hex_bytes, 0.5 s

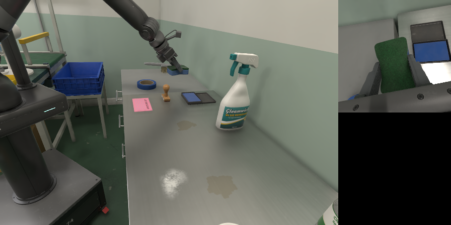R 53 228 852, 59 76 26, 40 1 -92, 51. Camera 359, 3 50 87, 100 -5 0

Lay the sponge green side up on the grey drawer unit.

7F9469A128DA7FF70B8BA
